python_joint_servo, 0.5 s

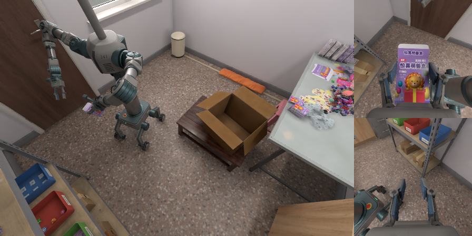R joints 61 107 -98 134 29 2 -144, 349 -350 809, 66 48 -57, 59 -81 0, 37. L joints 113 30 -137 132 -1 -13 -93, 346 -26 823, 8 -76 -64, -99 -12 2, 71. Torso joints 270. Base. Camera 707 816 1682, -51 -22 -83, -39 92 -1
right.servo_j([1.057, 1.869, -1.705, 2.334, 0.501, 0.040, -2.521])
right.gripper.move(0.037)
left.servo_j([1.980, 0.526, -2.387, 2.303, -0.013, -0.232, -1.620])
left.gripper.move(0.071)
torso.move(0.270)
base.move(0.000, 0.000, 0.000)

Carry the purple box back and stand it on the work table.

right.servo_j([1.056, 1.867, -1.704, 2.332, 0.502, 0.040, -2.521])
left.servo_j([1.980, 0.524, -2.387, 2.301, -0.012, -0.230, -1.619])
left.gripper.move(0.066)
base.move(-0.159, -0.009, 0.165)
